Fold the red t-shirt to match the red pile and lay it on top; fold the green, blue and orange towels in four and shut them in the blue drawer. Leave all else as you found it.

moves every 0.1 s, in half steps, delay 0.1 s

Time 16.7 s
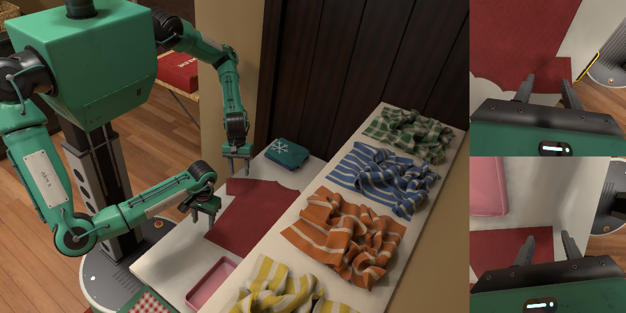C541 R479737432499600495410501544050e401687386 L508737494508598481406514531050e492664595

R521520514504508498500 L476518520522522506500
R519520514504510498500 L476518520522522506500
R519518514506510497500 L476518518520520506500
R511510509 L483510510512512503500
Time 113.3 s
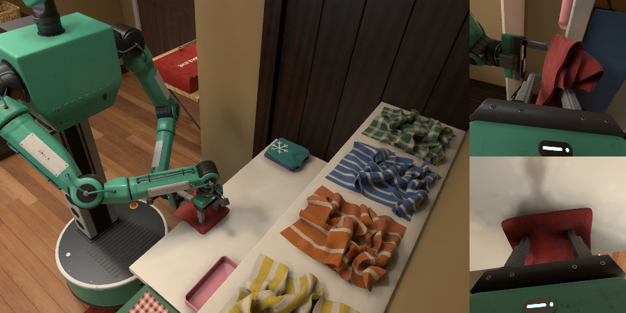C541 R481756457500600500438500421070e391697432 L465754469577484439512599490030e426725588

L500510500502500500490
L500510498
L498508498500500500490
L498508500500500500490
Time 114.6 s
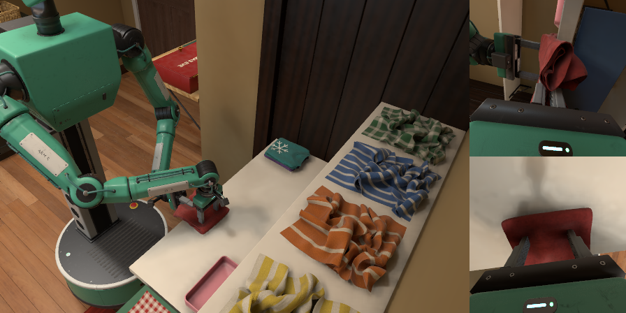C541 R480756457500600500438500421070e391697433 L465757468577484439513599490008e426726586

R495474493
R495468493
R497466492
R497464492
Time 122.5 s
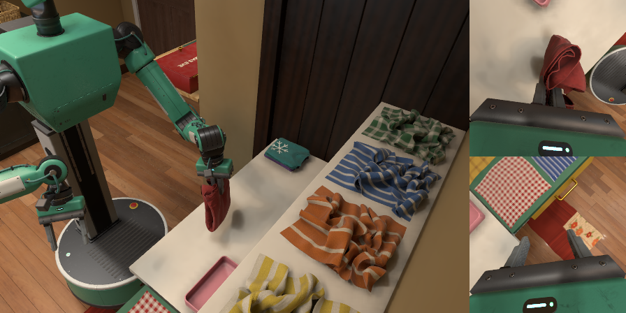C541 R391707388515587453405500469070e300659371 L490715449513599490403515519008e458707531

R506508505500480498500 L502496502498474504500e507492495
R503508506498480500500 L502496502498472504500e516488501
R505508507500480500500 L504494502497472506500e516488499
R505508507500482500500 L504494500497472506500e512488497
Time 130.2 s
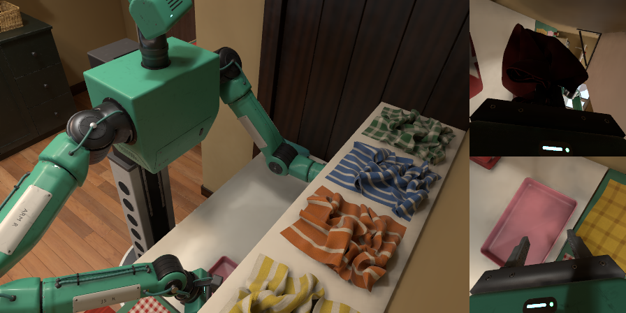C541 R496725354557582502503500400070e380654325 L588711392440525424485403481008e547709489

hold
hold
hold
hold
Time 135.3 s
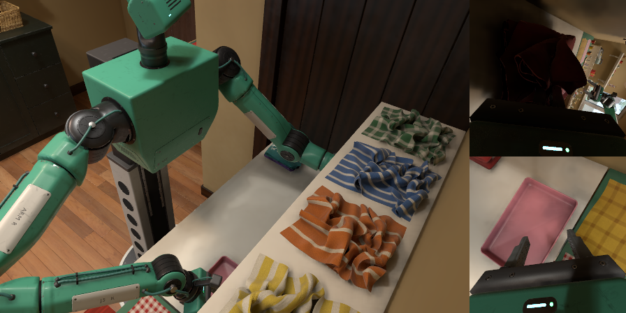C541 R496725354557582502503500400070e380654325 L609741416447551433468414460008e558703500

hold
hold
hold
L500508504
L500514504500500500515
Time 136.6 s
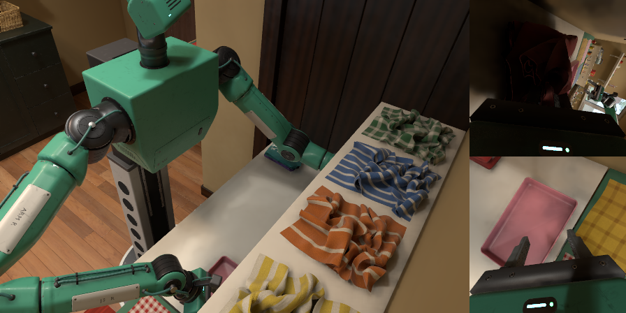C541 R496725354557582502503500400070e380654325 L610742419447551433468414460023e559702501

L523480532502500500500
L523474534504500498500
L523470538504500496500
L522468540507500495500
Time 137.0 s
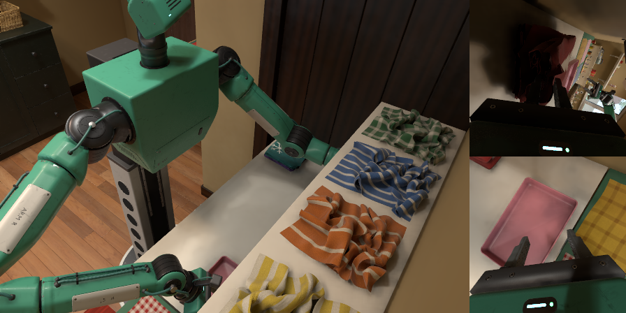C541 R496725354557582502503500400070e380654325 L616738425447553434467415458023e562699505

L519470534505500494500
L514474527504500496500
L506486517
hold
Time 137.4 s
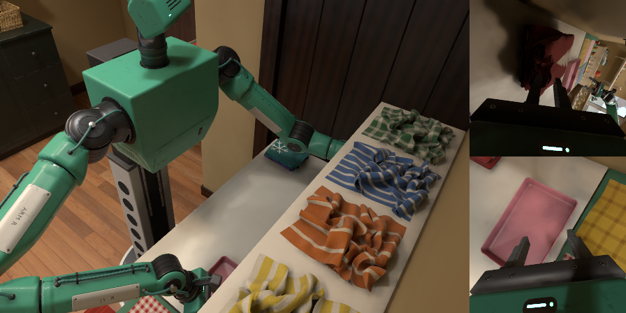C541 R496725354557582502503500400070e380654325 L620732432449557436464418455023e564697508

hold
hold
hold
L496496500507492511518
L494494497514482521500
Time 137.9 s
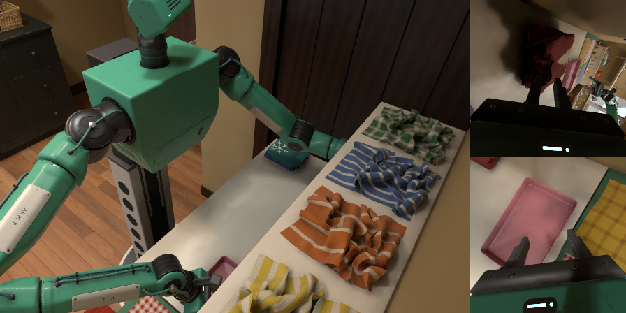C541 R496725354557582502503500400070e380654325 L620732432449557436466418454023e564697508

L494494497518478526500
L494496499518480526500
L494496499518480526500
L494494499518480526500
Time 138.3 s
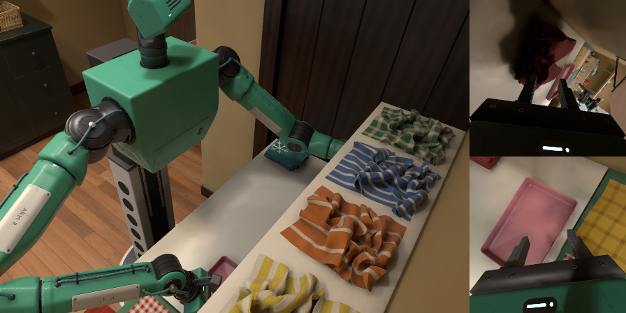C541 R496725354557582502503500400070e380654325 L619732431448556435490421440041e563698507

L494494499518480526500
L494496497520478526500
L494496497518478524500
L494496497518480524500
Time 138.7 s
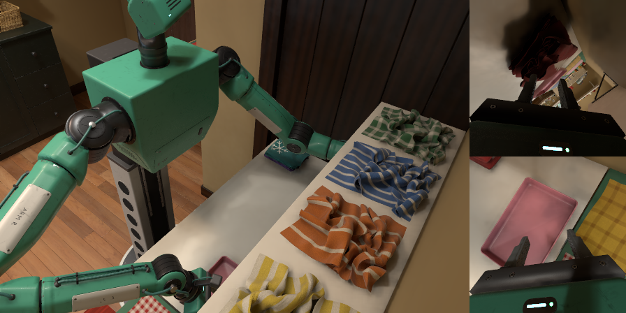C541 R496725354557582502503500400070e380654325 L618731431448555435516431429041e563699507

L494496499518480526500
L494494497518480526522
L492496495518480524500
L493498493518480524500
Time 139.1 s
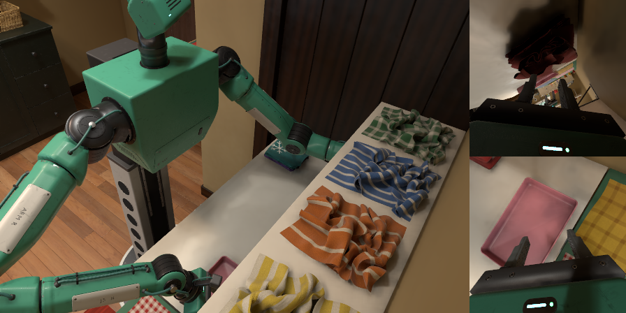C541 R496725354557582502503500400070e380654325 L617730430448554434539447425058e562700506

L493502493518480524500
L493500493518482524500
L491500493518482524500
L493500491518480522500
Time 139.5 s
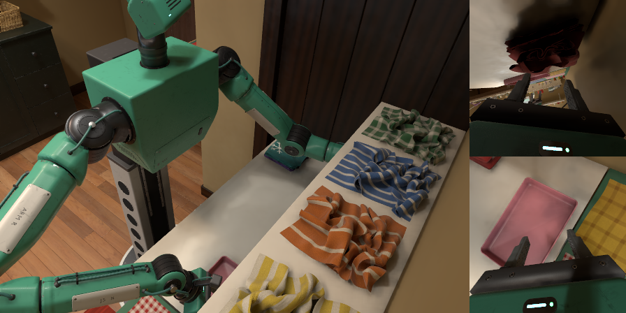C541 R496725354557582502503500400070e380654325 L616731428447554434558467426063e561701505

L493500491520480524500
L493500493518480524500
L491500493518480524500
L491500493518482522500
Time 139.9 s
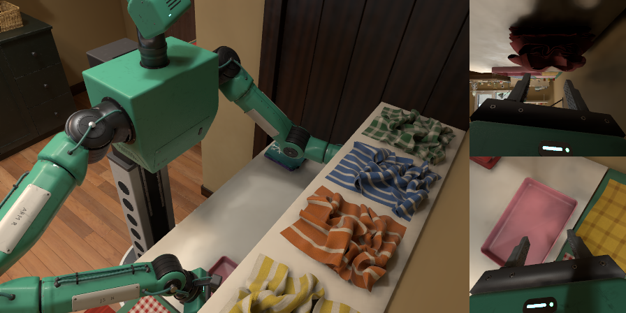C541 R496725354557582502503500400070e380654325 L615731426448554434574489433063e559702503

L494500497511490513500
hold
hold
hold
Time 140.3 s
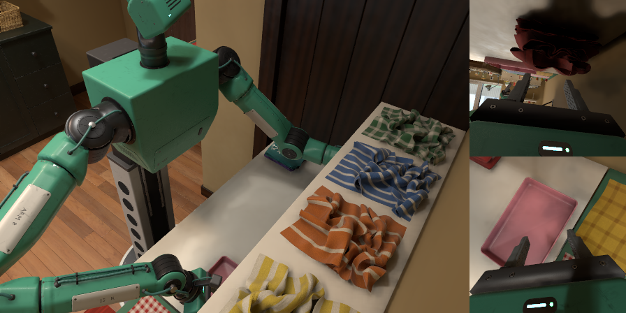C541 R496725354557582502503500400070e380654325 L614731425448554434578500438063e559702503

L498522498
L499544494
L498546496
L500540500
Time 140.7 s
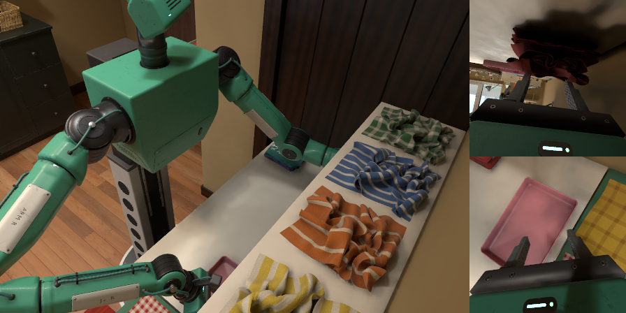C541 R496725353557582502503500400070e380654325 L614739424447554434578500437063e559702501

L498530502
L498520502
hold
hold
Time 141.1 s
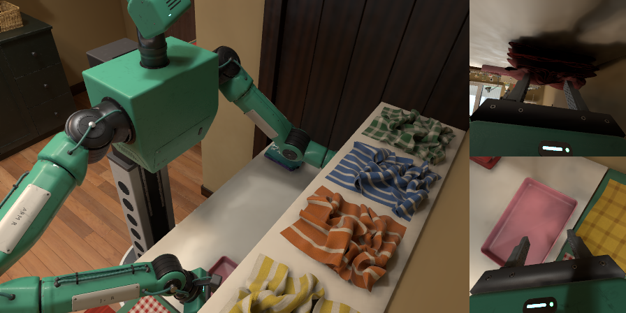C541 R496725354557582502503500400070e380654325 L614743424448554434578499437062e559701500

hold
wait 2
L498478504
L496452504500500500500
L489438507495506491500e498506520
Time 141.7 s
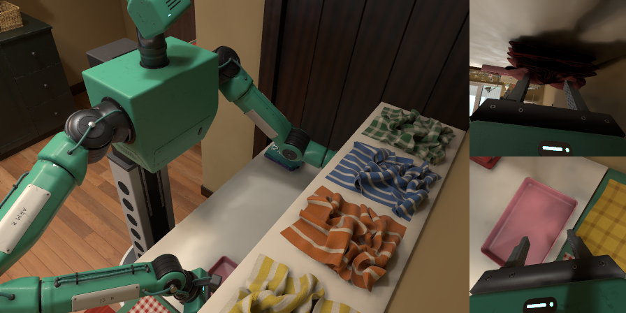C541 R496726353557582502503500400070e380654325 L614740424448554434578499438063e559702501

L479438514489512485500
L457450526486516481500
L443466533486518479500
L460484524491512485500
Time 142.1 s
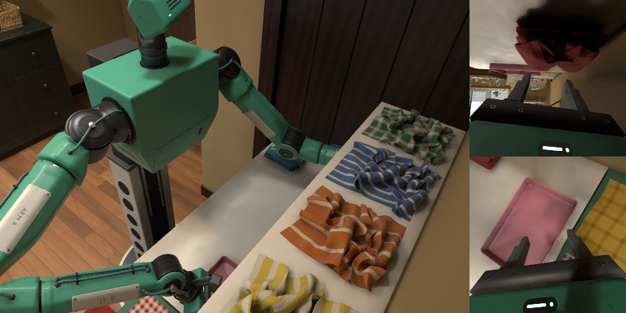C541 R496725354557582502503500400070e380654325 L607729428449556435571485431063e553708510

L485494509
hold
hold
hold
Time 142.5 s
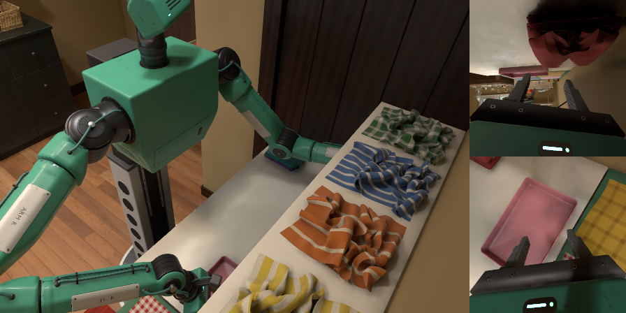C541 R496725353557582502503500400070e380654325 L604728430449556435568480429063e552709512

hold
B497500500
B489500500
B478500500
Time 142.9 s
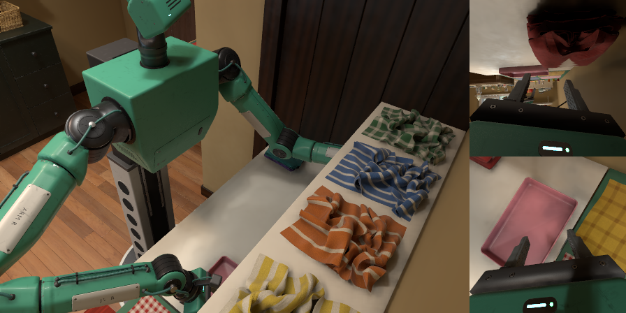C541 R495726354557582502503501400070e378654326 L603728431449556435568480429063e550709513

B466500500
B456500500
B448500500
B442500500
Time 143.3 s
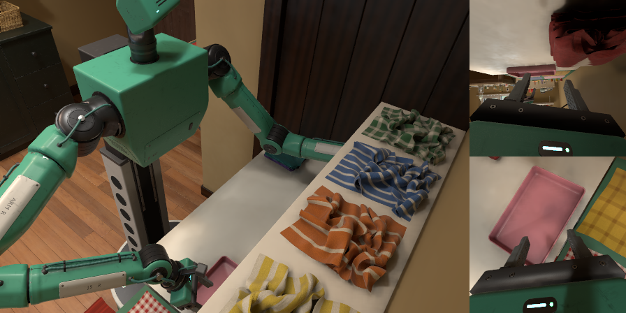C541 R482725364557582502503500400070e363654337 L590728441449556435568480429063e536710525

B438500500
B436500500
B437500500
B439500500
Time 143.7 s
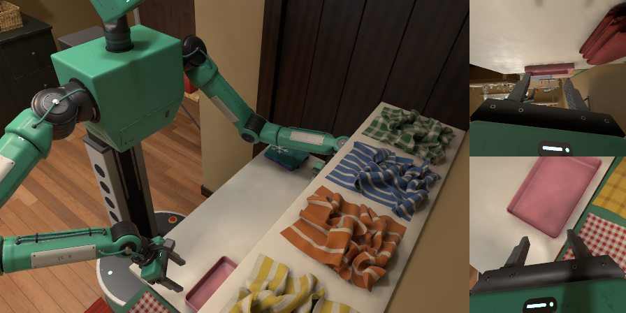C541 R461725382557582502503500400070e342654355 L568728458449556435568480429063e514710542

B445500500
B451500500
B461500500
B470500500
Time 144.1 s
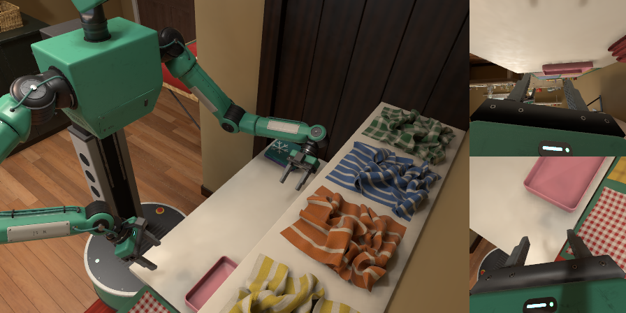C541 R442725396557582502503500400070e325654368 L550727472449556435568480429063e497709555

B482500500
B493500500
L502500500500502500500
hold
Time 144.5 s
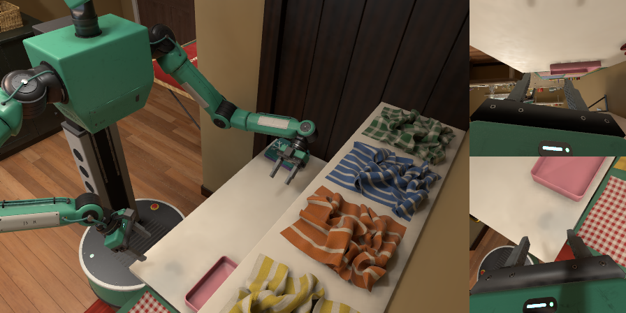C541 R437725400557582502503500400070e322655371 L545728476449556435568480429063e494709558

hold
hold
hold
hold
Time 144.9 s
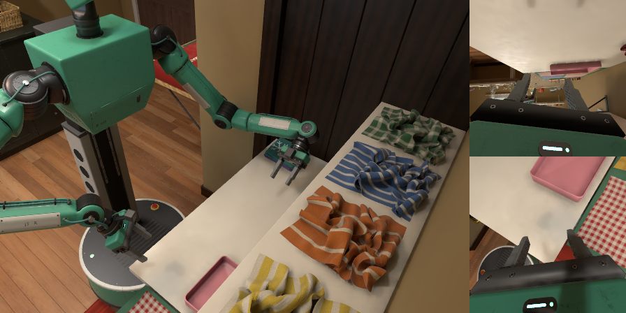C541 R437725400557582502503500400070e321654371 L545727476448556435567480429063e494709558

hold
hold
hold
hold
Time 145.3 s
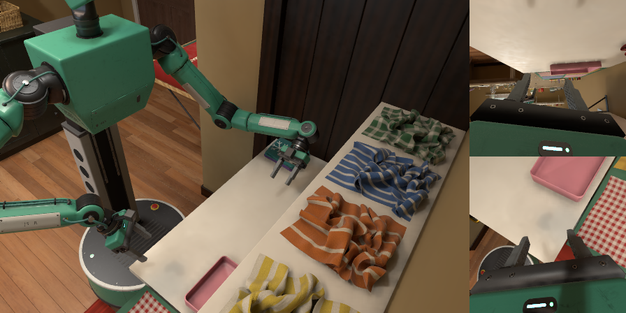C541 R438725400557582502503500400070e321654371 L545728476448556435567480429063e494709558

R498492502e504494500 L498492502e502492496
R500482502e504484498 L500482502e502480496
R500470502e504474500 L500470502e502470496
R498462502e502466500 L498462502e502462498
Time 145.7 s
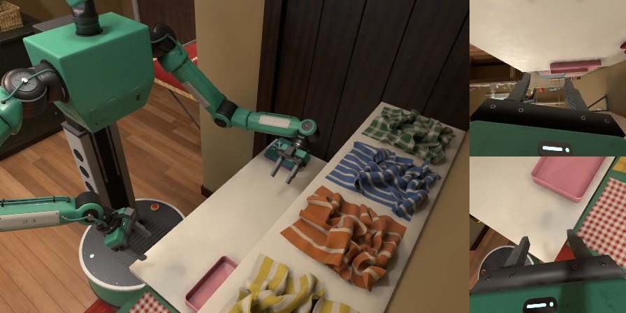C541 R438722400557582502503500400070e321651371 L545724476448556435567480429063e494706558

R498454502e502460500 L498452502e504456498
R498446502e502456498 L498446502e504454496
R500448502e502456498 L500450502e504456496
R500456502e504462498 L500458502e502458496
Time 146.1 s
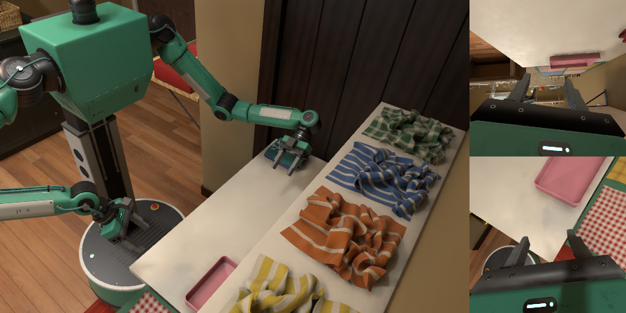C541 R437711400557582502503500400070e321641371 L545713476448556435567480429063e494696558

R500460502e504462498 L498460502e502458496
R498460502e504462498 L498458502e502458496
R498460502e504462500 L498458502e502458496
R498460502e504462500 L498458502e502458496
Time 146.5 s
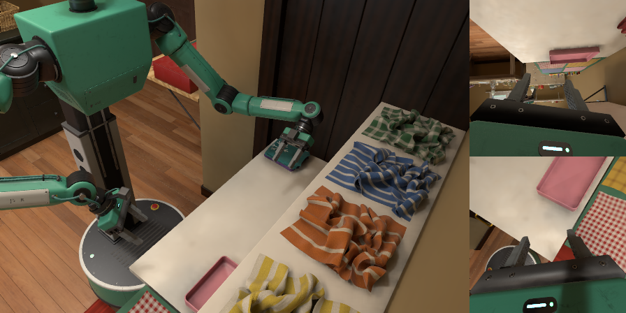C541 R437702400557582502503500400070e321632371 L545704476448556435567480429063e494688558

R500460502e504462498 L498460502e502458496
R500458502e504462498 L500460502e502458496
R500460502e504464500 L500462502e502458496
R498458502e502460500 L498458502e502456498
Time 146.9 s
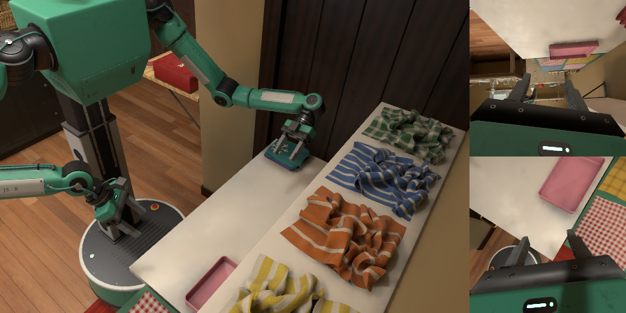C541 R438694400557582502503500400070e321624371 L545696476448556435567480429063e494679558

R498458502e504458498 L498456502e502456498
R500456502e504460498 L498456504e502456496
R500456502e504462500 L500456502e502456496
R498456502e502460500 L500456502e504456496
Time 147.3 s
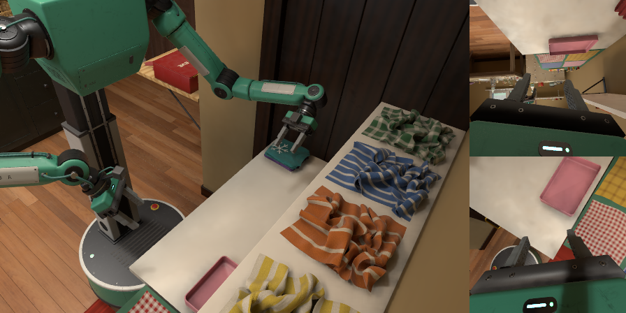C541 R438684400557582502503500400070e321614371 L545686476448556435567480429063e494669558

R498460502e504462498 L498460502e502458496
R500464502e504464498 L498464502e502458496
R500470502e506466499 L498470502e500458496
R498478502e506476499 L500480502e502470496
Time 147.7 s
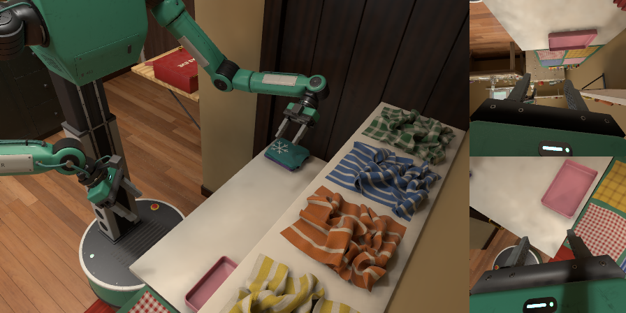C541 R438676400557582502503500400070e321606371 L545679476448556435567480429063e494661558

L498490502e502486496
hold
hold
hold
hold
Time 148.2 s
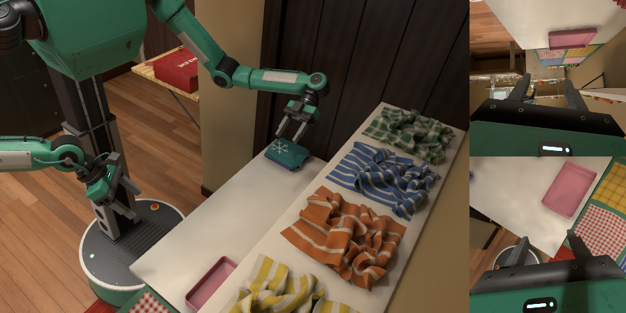C541 R438676400557582502503500400070e321604371 L545678476448556435567480429063e494659558

L496484498501508486500e517486514
L493470491503516472500e526480521
L491466491503520468500e523480510
L489468491503518470500
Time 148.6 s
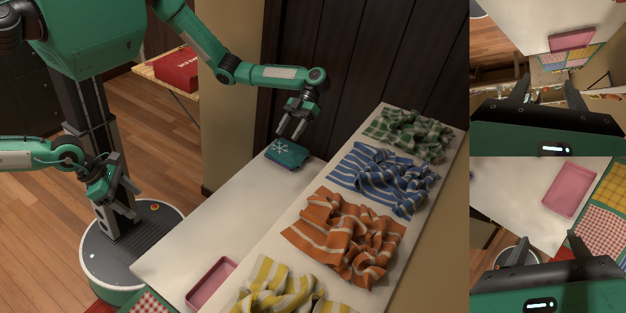C541 R438675400557582502503500400070e321604371 L544673474452565441556471422063e497657561

L491464489503518470500
L491466489503520470500
L491466489501520468500
L493464489501520468500
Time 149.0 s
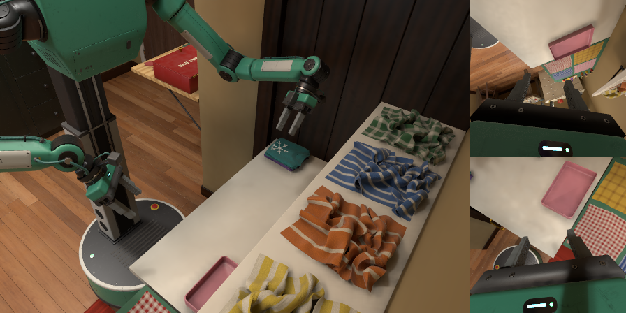C541 R438676400557582502503500400070e321604371 L542666471461577449536461415063e500654561

L493464491503520470500
L493466489503518470500
L493464487503518468500
L493464489503520468500
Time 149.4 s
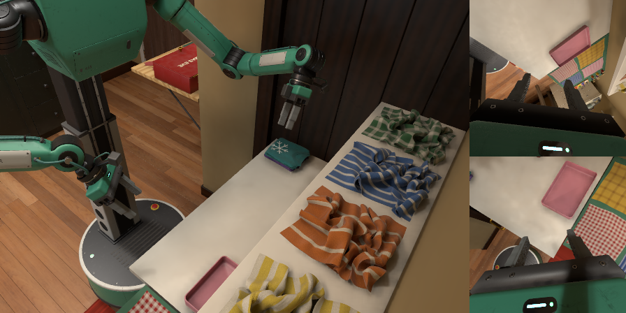C541 R437675400557582502503500400070e321604371 L541658468476587456510457410063e504650561

L493464489503520470500
L493464489503518470500
L493464489503518470500
L493464489501520468500
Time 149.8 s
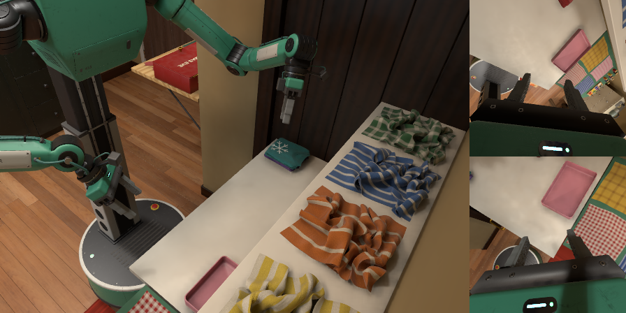C541 R437675400557582502503500400070e321604371 L540651466489591460490459409063e507646560

L495462487501520468500
L495462487503518470500
L495464487503518470500
L493464487503520470500
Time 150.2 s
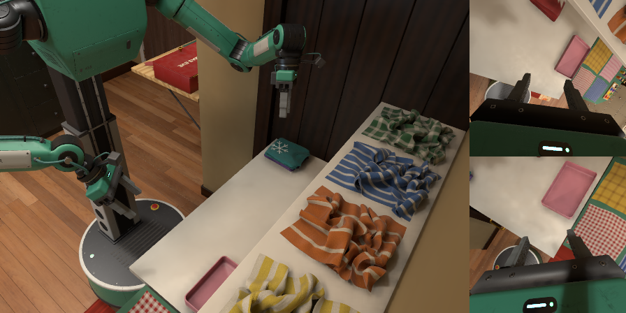C541 R437675400557582502503500400070e321604371 L539643462505592462467466412063e511641559

L493462487503520470500
L495462487503518468500
L495460487501518468500
L493460487501518470500
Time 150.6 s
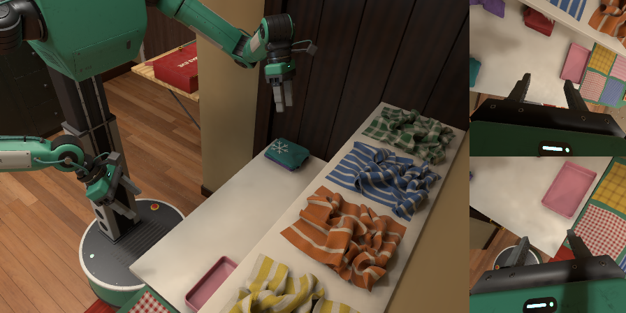C541 R437675400557582502503500400070e321604371 L538635459522590462447478418063e514636557

L493460487503518470500
L493462487503520470500
L495462487503520470500
L495462487503518472500
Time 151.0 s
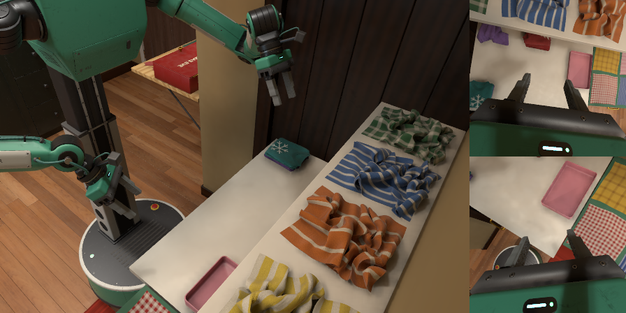C541 R437675400557582502503500400070e321604371 L537627455537584459432494427063e517631556

L497476494502510482500
hold
hold
hold
hold
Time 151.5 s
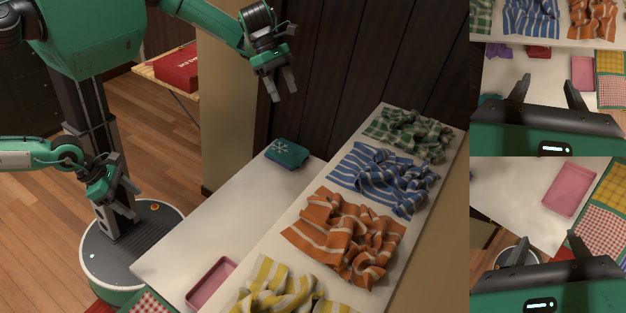C541 R437675400557582502503500400070e321604371 L536624454541581458429500430063e518630555

L498498504
hold
L500500504
L500500504
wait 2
Le493512491
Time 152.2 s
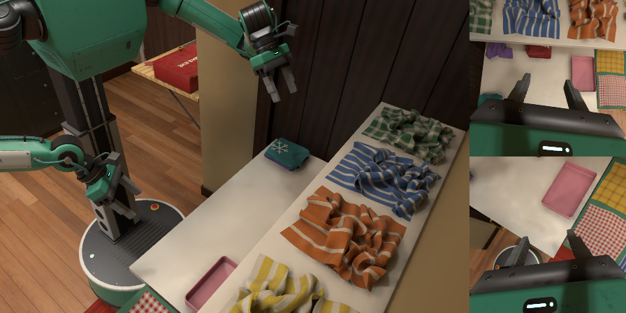C541 R437675400557582502503500400070e321604371 L536624454541581458429500430063e518630556

Le476536474
Le464552460
Le458556454
Le456552452
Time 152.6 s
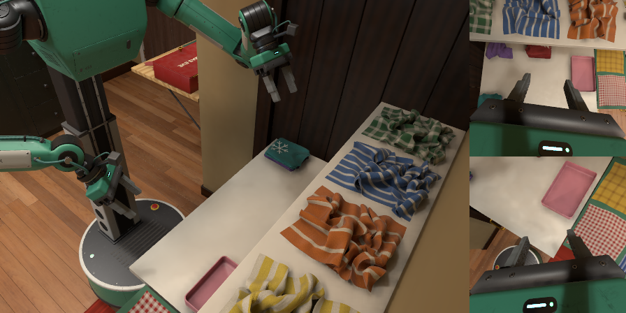C541 R437675400557582502503500400070e321604371 L536624455541581458429500430063e511640548

Le454546452
Le469528467
L498500504
hold
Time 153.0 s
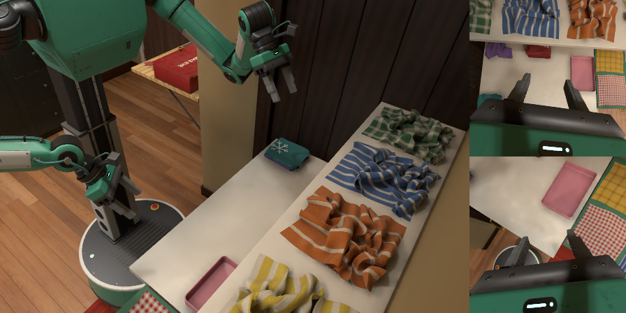C541 R437675400557582502503500400070e321604371 L536624454541581458429500430063e504646542

hold
hold
hold
B505500504
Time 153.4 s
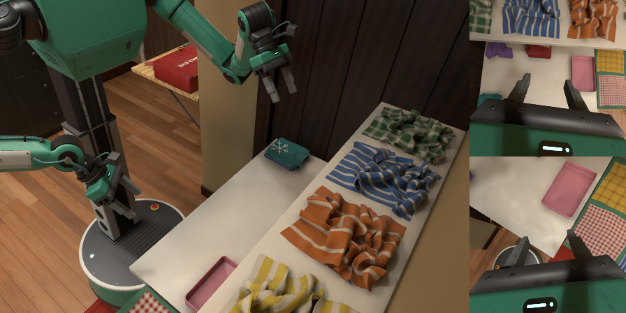C541 R437675400557582502503500400070e321604371 L536624455541581458429500430063e504646542

B514500512
B525499520
L510504499 B535499528
B542499534
